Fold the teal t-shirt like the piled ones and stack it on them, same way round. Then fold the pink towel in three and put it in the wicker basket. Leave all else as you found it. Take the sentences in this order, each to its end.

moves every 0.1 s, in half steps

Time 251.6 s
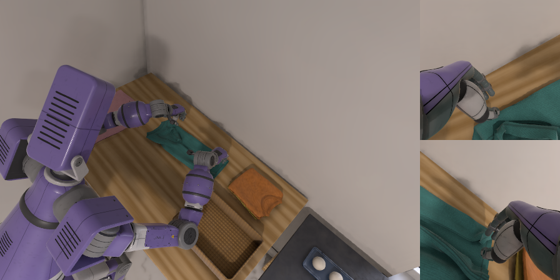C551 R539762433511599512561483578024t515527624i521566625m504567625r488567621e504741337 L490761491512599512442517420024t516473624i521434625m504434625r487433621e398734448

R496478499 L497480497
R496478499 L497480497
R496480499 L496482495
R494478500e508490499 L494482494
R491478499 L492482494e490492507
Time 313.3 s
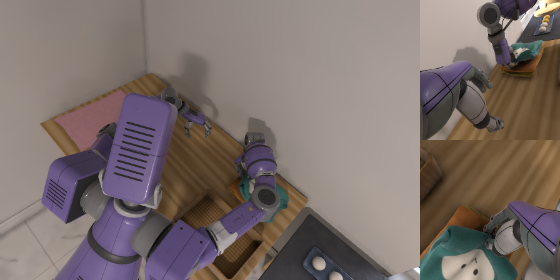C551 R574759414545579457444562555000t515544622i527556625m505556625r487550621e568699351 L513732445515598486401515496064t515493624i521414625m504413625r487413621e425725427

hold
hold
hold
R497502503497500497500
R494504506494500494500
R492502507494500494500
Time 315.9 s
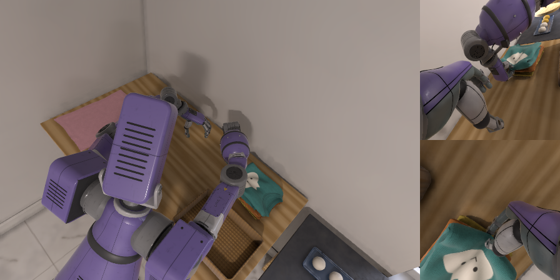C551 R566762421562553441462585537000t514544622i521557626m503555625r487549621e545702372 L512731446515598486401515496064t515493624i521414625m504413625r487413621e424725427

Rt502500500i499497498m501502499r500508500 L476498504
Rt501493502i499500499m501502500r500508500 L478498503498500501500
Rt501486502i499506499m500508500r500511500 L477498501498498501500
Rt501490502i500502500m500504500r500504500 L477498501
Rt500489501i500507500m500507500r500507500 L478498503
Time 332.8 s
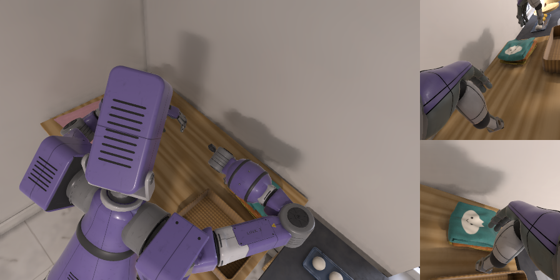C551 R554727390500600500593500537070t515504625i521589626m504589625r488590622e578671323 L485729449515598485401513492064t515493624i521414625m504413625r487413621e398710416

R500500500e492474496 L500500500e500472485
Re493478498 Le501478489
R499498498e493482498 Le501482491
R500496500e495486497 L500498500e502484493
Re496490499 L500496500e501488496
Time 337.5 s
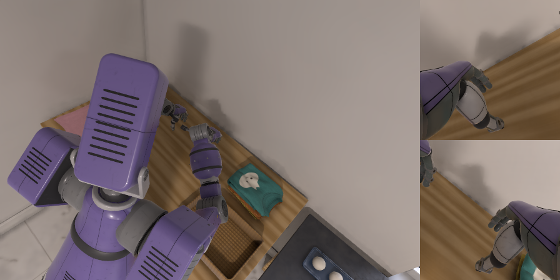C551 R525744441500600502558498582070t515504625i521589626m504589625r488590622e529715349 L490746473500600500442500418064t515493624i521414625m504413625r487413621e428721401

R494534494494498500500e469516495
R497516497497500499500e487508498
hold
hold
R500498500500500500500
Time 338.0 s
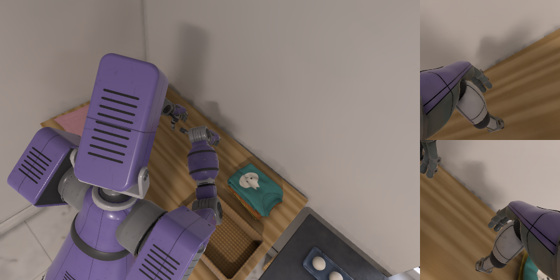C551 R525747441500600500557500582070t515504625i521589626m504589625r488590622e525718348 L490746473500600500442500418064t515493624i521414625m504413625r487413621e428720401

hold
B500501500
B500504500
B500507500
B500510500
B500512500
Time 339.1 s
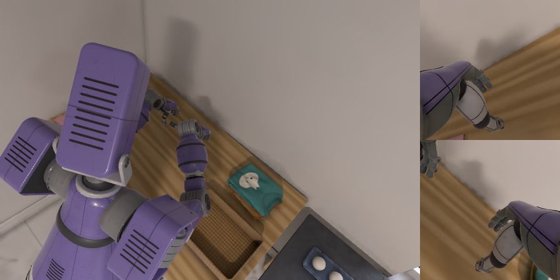C551 R513747448500600500557500582070t515504625i521589626m504589625r488590622e514718355 L478746481500600500442500418064t515493624i521414625m504413625r487413621e417720407

B501527499
B501530499
B500532500
B500533500
B500534500
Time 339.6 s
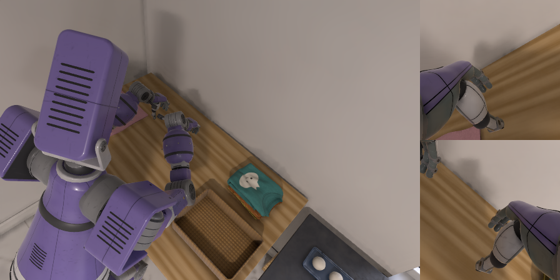C551 R499746457500600500557500582070t515504625i521589626m504589625r488590622e500718364 L464746490500600500442500418064t515493624i521414625m504413625r487413621e404720416

B500535500
B500537500
B500538500
B500538500
B501540499
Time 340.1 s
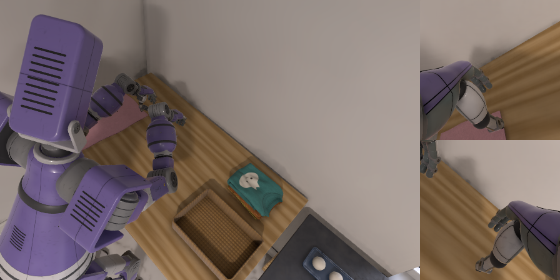C551 R481746468500600500557500582070t515504625i521589626m504589625r488590622e483718375 L447746501500600500442500418064t515493624i521414625m504413625r487413621e386720427

B501539499
B500539500
B500539500
B500539500
B500538500
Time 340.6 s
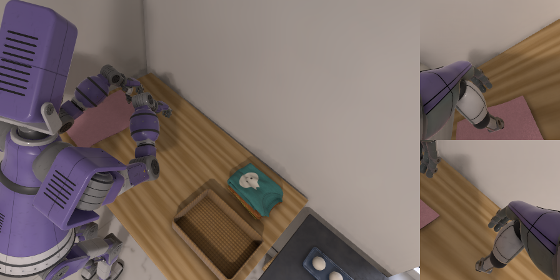C551 R463746480500600500558500582070t515504625i521589626m504589625r488590622e465717386 L429746512500600500442500418064t515493624i521414625m504413625r487413621e368720439

B500538500
B501537500
B501535500
B500533499
B500533499
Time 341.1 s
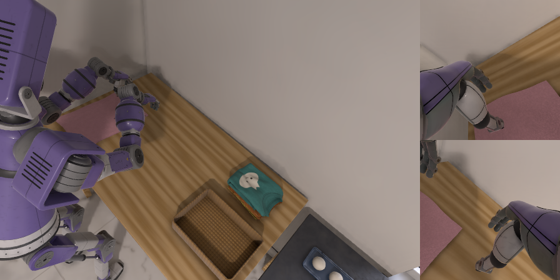C551 R447747490500600500558500582070t515504625i521589626m504589625r488590622e448718397 L413747523500600500442500419064t515493624i521414625m504413625r487413621e352720450

B500531500
B500530500
B500527500
B500525500
B500522500
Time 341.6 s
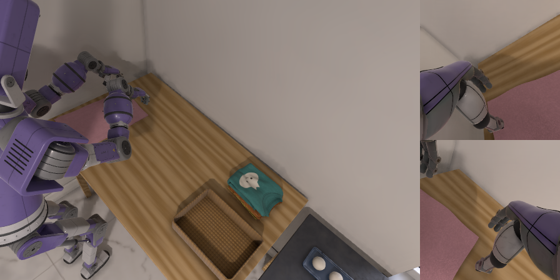C551 R434747498500600500558500582070t515504625i521589626m504589625r488590622e435718405 L400746531500600500442500418064t515493624i521414625m504413625r487413621e338720458

B500520500
B500517500
B500515500
B500513500
B500509500
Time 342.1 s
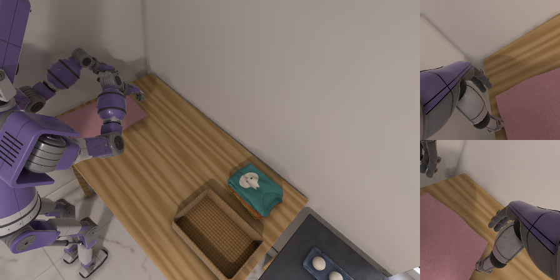C551 R427747503500600500558500582070t515504625i521589626m504589625r488590622e427717410 L392746535500600500442500418064t515493624i521414625m504413625r487413621e331720463

B500506500
B500504500
hold
hold
hold
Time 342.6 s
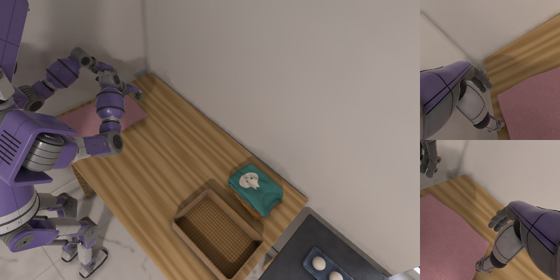C551 R426747504500600500558500582070t515504625i521589626m504589625r488590622e425718411 L391746536500600500442500418064t515493624i521414625m504413625r487413621e329720464

R506506504i500499500m500498500r500498500 L508506504t500498500i500503500m500502500r500502500
R511514509500502500500t500505500i500494500m500493500r500493500e510492505 L512512511500502500500t500492500i500509500m500507500r500508500
R514518512500504500500t500510500i500489500m500488500r500488500e514488506 L515516514500504500500t500488500i500513500m500512500r500512500
R519518513500504500500i500489500m500488500r500488500e513488506 L515518514500504500500t500488500i500512500m500512500r500512500
R519520513500504500500t500509500i500489500m500488500r500488500e506490506 L517520513500504500500t500490500i500505500m500510500r500510500
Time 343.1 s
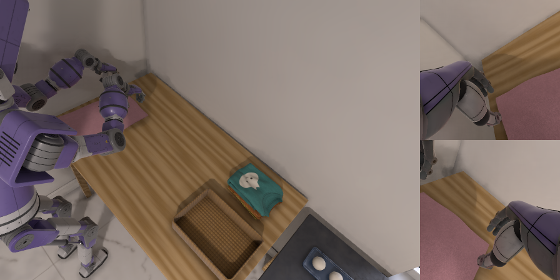C551 R429751506500600500560500580049t515513625i521577626m504576625r488577622e427715413 L395750539500600500440500420038t515480624i521428625m504426625r487426621e332719465

R516522512500504500500t500509500i500494500m500495500r500495500 L518522515500504500500t500498500i500504500m500505500r500505500
R514524512500504500500t500510500i500494500m500495500r500495500 L518526515500504500500t499497500m500503500r500503500
R514528512500504500500t500503499i500495499 L515528514500504500500t500498499i500501500m500501500
R513530513502504499500t501514497i500488498m500493499e501492508 L513530513502504499500t501488497i499505499m500504499
R512530511502506499500t500504499i500498500m500499500e507488508 L512530511502504499500t500498500i499500500m500501500
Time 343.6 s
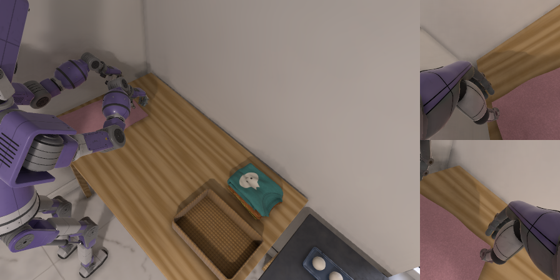C551 R433758510500600500563500578023t516528623i521564624m504567625r488570622e427713415 L399758543500600500437500422024t516471623i521432625m504432625r487430621e336716467

R511530507t501512498i500496499m500498499e504490507 L509530510500504500500t500492499i500504500m500502500
R508530506500502500500t499495501i500505501m500502500e502492506 L506530506t499505502i500499501m500498501
R504530505e502490508 L506530504
R504528505e500494506 L504530505t500505501
R503526503e497496505 L503528503t500502500
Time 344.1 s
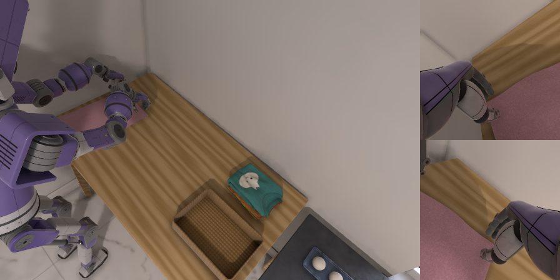C551 R435766511500600500564500577029t515525624i521569625m504569625r488570622e428711417 L400766545500600500436500423029t515475625i521431626m504431626r487430621e340714468

R501526502e499496504 L503528501
R501522502e499494504 L503522501
R502522499e499496504 L500522500
R500512500 L500512500
R500504500
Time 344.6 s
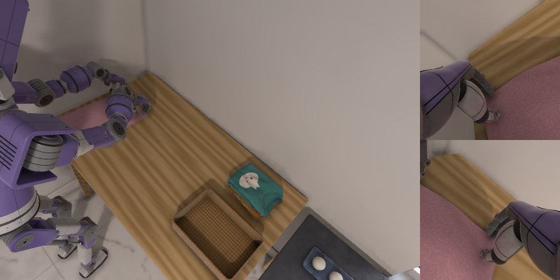C551 R435771511500600500564500577030t515524624i521569625m504569625r488570622e427709418 L401771545500600500436500423030t515476625i521431626m504431626r487430621e341713468

hold
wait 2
R500504500 L500502500
R500506500 L500506500
R500506500 L500506500
R500506500 L500506500
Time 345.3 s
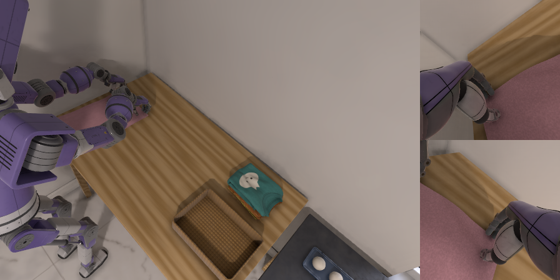C551 R435772511500600500564500577030t515524624i521569625m504569625r488570622e427709418 L401772545500600500436500423030t515476625i521431626m504431626r487430621e341713468

R500508500 L500506500
R500508500 L500506500
R500508500 L500508500
hold
Rm500501501 Li501499500
R499508498t501502501i500499500m500499501r500498500 L500508500t500499500i501500500r500502500
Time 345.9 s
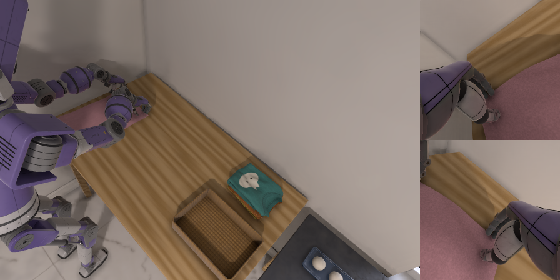C551 R435773512500600500564500577029t514524624i521569625m504569625r488570622e426709419 L401773545500600500436500423030t515476625i521432625m504431625r487430621e342713468

Rt501507499i500496499m500499500r500494500 L497508499t501493498i500503499m500502499r500507500
R499508496t502516496i500491498m500496499r500494500 L497508497t501486497i500507499m500504499
R499508496t503527491i500485496m500492497r500495500 L497508497t502476493i499513497m500507498
R499506496t504528489i500483495m500491497 L497506497t503469487i499518494m500509497
R498506494t503521491i499486495m500492498r500497500 L494506496t503475489i499516494m500509497r500502500
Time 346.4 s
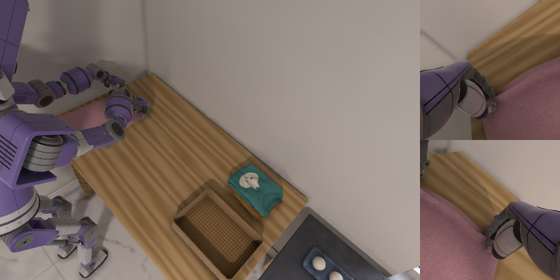C551 R435773511500600500564500577001t516544620i521560624m504560623r488562622e426710418 L401773544500600500436500423001t516457620i520441623m504439622r487437621e341714467

R498506494t502519491i499485494m500494498r500497500 L494506496r500503500
R498506494t502519491i499484494m500495499r500496500 L494506496i500515494m501505499r500503500
R498508494i500483494m500495499r500497500 L494508496t503480490i500517494m501505499r500503500
R498508494t503520490i499481494m500494499r500497500 L494508496t503479490m500506499r500503500
R498508494t503521489i499480493m500493498 L494508496t502479489i499518493m500506498r500503500
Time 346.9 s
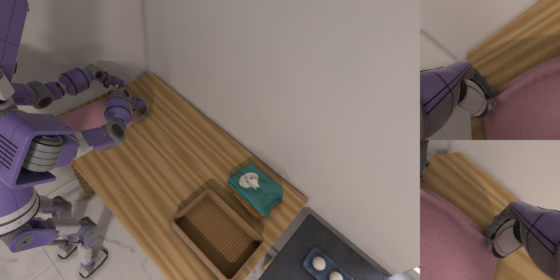C551 R434773510500600501564499577000t516544620i520560625m504557623r488557622e427711417 L400773543500600501436501423000t517455620i521440624m504442623r487442621e340715466

R498510492498502501500t503522489r500498500 L494510496t502478489i499519493m500507498r500503500
R498510492t504523488i500479492m501493498r500497500 L494510494i499520493
R498510492t503524488 L494510494t503477488
R496510493m501492497 L494510494i499521492m500508497r500502500
Rt502524487i495480491r500498500 Lt503475487
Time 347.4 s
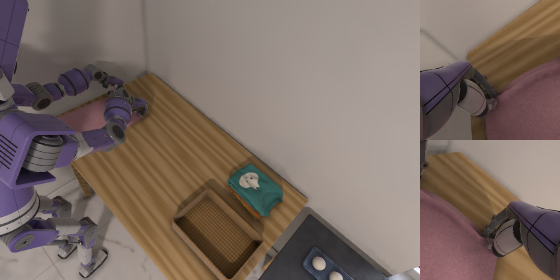C551 R433773509501600501565499576000t517545621i525558625m504557624r488554622e427712416 L399773543501600501436501423000t517456621i525443625m504444623r487445621e339716466

Rt502524487m500491496 Lr500502500
R501508497i497479491 Lm501508497
Ri501478491 Lt502475487r500502500
Rt506524487
Rr500499500 Lm500509496
Ri502477491 Lt502475486i492519492
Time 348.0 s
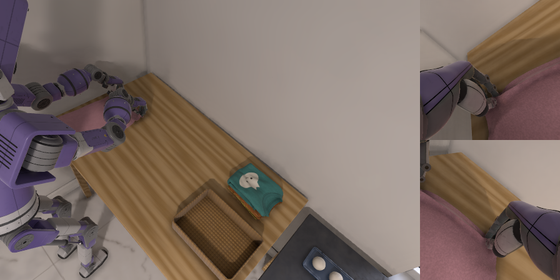C551 R433773509500600501565499576000t513546621i518559625m503556624r488552622e427712416 L399773542501600501436501423000t518455621i527443625m504444624r487448622e339717465

hold
Rt506525487 Li496521491
hold
Rm502491496
R504508494 L492508502
R503498495499500498500t507526486i502477490r500499500 L492500501501500502500
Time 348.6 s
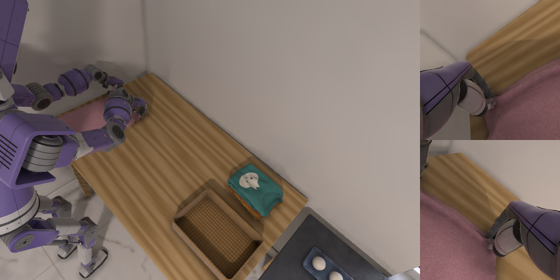C551 R433773509500600501564499576000t513545621i517559626m503556624r488552622e427712416 L399773542501600500436501423000t514455621i518442625m503445624r487448621e339717465

R503490495501500497500 L492490501502500499500
R501484496503500497500i499476490 L491482499503500497500t505475486
R499478496503500497500i495479490m501490495 L494480496503502497500r500501500
R498478494503502497500 L494480496503500497500
R498480492503502497500t504526486i497478490r500499500 L492480496505500496500
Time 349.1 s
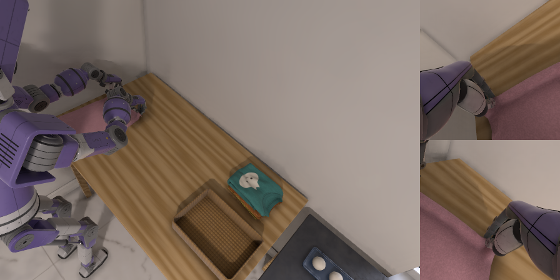C551 R432768508503600504565495576000t514546621i520557626m504556624r488551622e429714413 L398768541503600503435504424000t515455621i518442626m503445624r487449621e335720464

R498482492503500495500 L490480495
R497480490503500495500 L489478493505500496500
R494480489504500494500i499476489m501489495 L487480494507500496500
R491480486506500492500 L484480490506500494500
R488478483508500491500 L482476485508500493500
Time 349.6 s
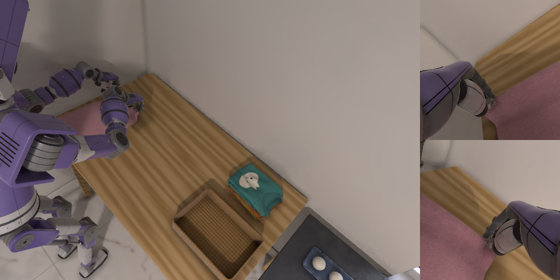C551 R431762506508599508564488576000t515547621i523557626m504557625r488550622e431716410 L396762539508599508435511424000t515455621i518442626m503445624r487449621e329723460

R483478480510500491500t504526485 L479478481510500493500
R480480477510500491500 L477480480510500491500
R478486476508500491500 L476484478510500491500
R479490475510500491500e506512479 L476490478510500491500
R479498473512500490500e505514477 L474496479512500490500
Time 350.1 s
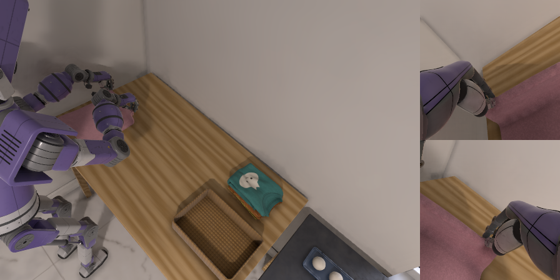C551 R425757500517597518562476574000t515547621i523557626m504556625r488550622e433720404 L390757534516597517437524426000t515455621i518442626m503445624r487449621e319729453

R477504474513500487500 L474502477513500487500
R477510474513500487500 L473508475515500487500
R477512474513500487500 L473512475515500487500
R478516476511500488500 L476514476513500487500
R481514479511500488500 L477514482512498490500
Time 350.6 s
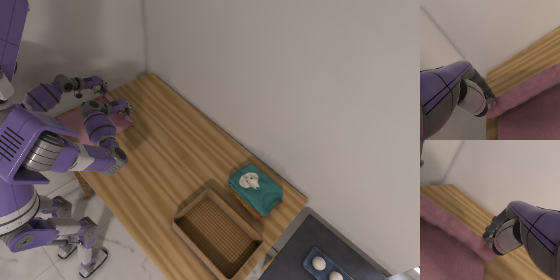C551 R419759494527592529559460571000t515547621i523557626m504556626r488550622e431725397 L384759527528592529440540430000t515455621i518442626m503445624r487449621e308734441

R484516482512500490500 L480516483512498490500
R486518483508500491500 L482518485510500491500
R489518485506500492500 L484518488508500493500
R489520487506500494500 L486520490508500493500
R493520490506502494500r500499500 L489518491506500494500
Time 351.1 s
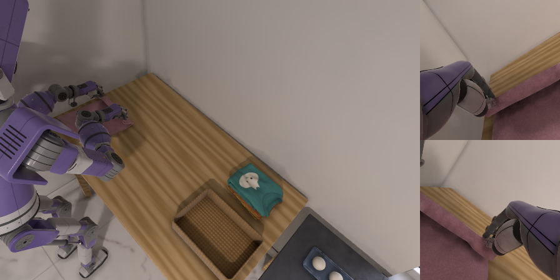C551 R416763490534587537555450567000t515547621i523557626m504556626r488550622e429728393 L381763523535586536444550434000t515455621i518442626m503445624r487449621e302735433

R491520490506500494500 L489522491507500496500
R491520490506500494500 L487522492507500496500
R493520492504500494500e497504497 L489522493506500494500
R496518493503500497500 L492518496
R499510496 L495510497
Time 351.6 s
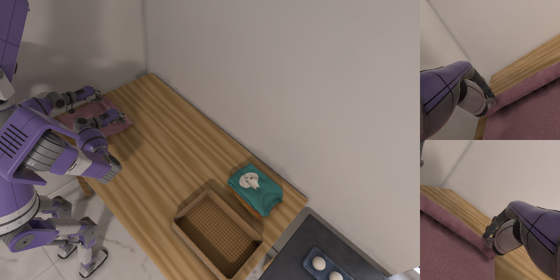C551 R414768488539583541552444564000t515547621i523557626m504556626r488549622e427730391 L378768521539583541447556437000t515455621i518442626m503445624r487449621e299735430

L498502501502498499500
R502502499
L498502501500500500500
hold
hold
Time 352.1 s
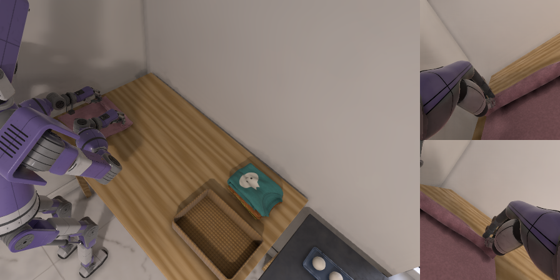C551 R413768488539583541553444564000t515547621i523557626m504556626r488549622e426730391 L378768521539582541447556437000t515455621i518442626m503445624r487449621e299735430

Rt504525487i496478490r500501500 L499500503t504476488m502508497
Rt502514494i497485494m500493497r500504500 Lt502486494i502515494m501504498r500497500
Rt500497501i497496498m500499499r500508500 Lt500502501i502505498m501499500r500494500
Rt500489502i498501499m500502499r500508500 Lt499510503i502501500m501497501r500493500
Rt500488503i498500499r500506500 L499500503t498511503
Rt500489502 Lt498510502m500498501
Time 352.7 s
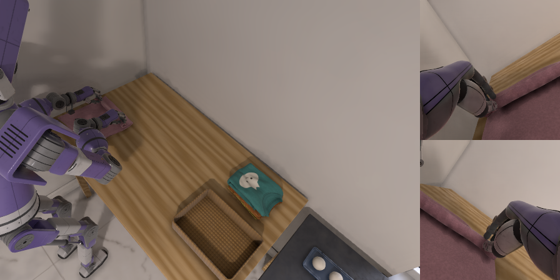C551 R414768487539583541553444564005t515538624i521558625m504558625r488558622e426730391 L378768521539582541447557437005t515463624i521442626m504442625r487442621e299735430

Rt500491501i500504500m500504500r500505500 Lt499507501i500496500m500496501r500496500
Rt500495500i500505500m500504500 Lt500504500m500495500r500495500
Rt500499500 Li500496500
hold
Rr500501500
hold
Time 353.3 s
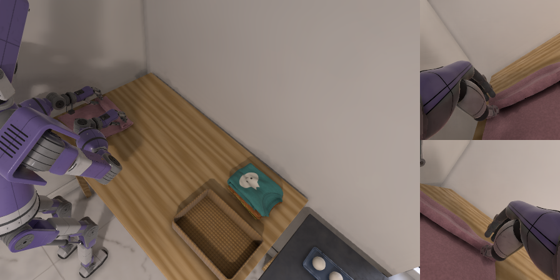C551 R414768488539583541553444564017t515531625i521563625m504562625r488563622e426730391 L378768521539582541447557437017t515469624i521437626m504437625r487437621e299735430

Rt500496500i500504500m500505500r500505500 Lt500504500i500496500m500496500r500496500
Lt500505500i500495500
hold
hold
R497500497498500501500t500499500 L497500497499500503500
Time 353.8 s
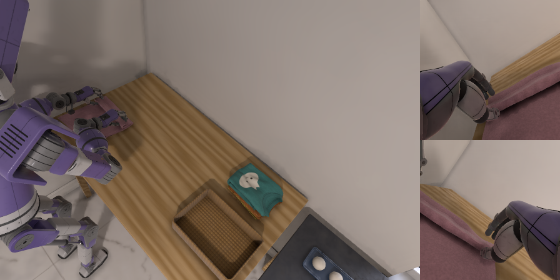C551 R414768488539583541553444564025t515527625i521567625m504567625r488568622e426730391 L378768521539583541447556437026t515474624i521433626m504433625r487433621e299735430

R489502491492500507500 L488498489492498507500
R481502485487500513500 L482498483487498513500
R479498481487500513500 L479498480485500513500
R481496479487500513500 L481498479485500513500
R481494479487500513500 L481494481487500513500
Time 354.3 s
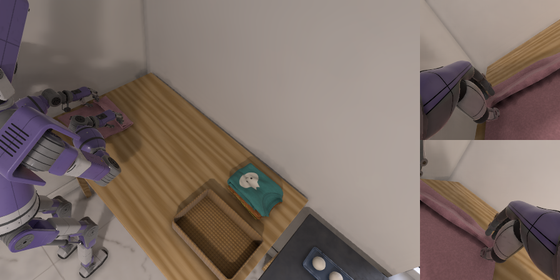C551 R408768482529590531558458570026t515526625i521567625m504567625r488568622e426731390 L373768516529591531442542430026t515474624i521432626m504433625r487433621e297736427

R481492479488502510500 L481490481488500510500
R484490482488502508500 L484490482490500509500
R484488484490500509500e503498501 L484488484490500509500
R487484485492500509500 L487484485492500507500
R487482487494500506500 L487482485494500506500
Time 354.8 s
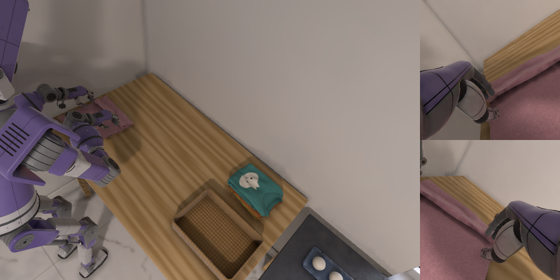C551 R404765478521595523561469572026t515526625i521567625m504567625r488568622e426731389 L368765511522595523439532427026t515474624i521432626m504433625r487433621e294735427

R487480487493500504500 L487480487494500506500
R488476489493500504500 L488476489494500506500
R491472490494500506500 L491472490494500506500
R491468492494500506500 L493468492494500506500
R494464494494500506500 L494464494494500506500
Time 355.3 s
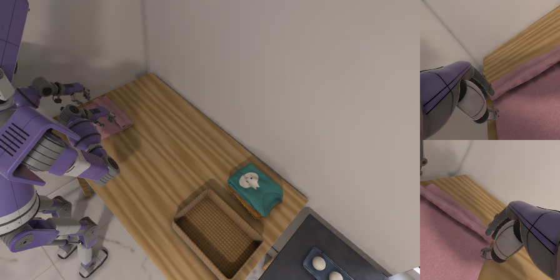C551 R400757475516597517563477574026t515526625i521567625m504567625r488568622e425731390 L365757508516597518438524425026t515474624i521432626m504433625r487433621e292733428

R496470495495500504500 L494468496493500504500
R497484497 L499484496
R499496498498500501500
R500500500
hold
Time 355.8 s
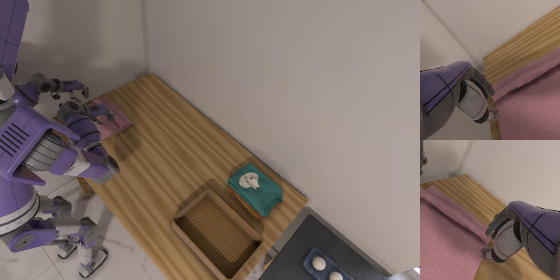C551 R400754474515598515563479575026t515526625i521567625m504567625r488568622e424731391 L365754507515598515437521425026t515474624i521432626m504433625r487433621e292733431

R504500505 L503500503
R511500513e509492508 L511500513
R517500520t500503500i500497500m500497500r500497500e512490511 L519502519t500499500i500502500r500503500
R522502522499500503500t501507499m500499500 L522502522499502503500t501493499i500505499m500502500
R522502524t500502500i500499500r500499500 L524502524t500499500i500503500m500501500r500501500
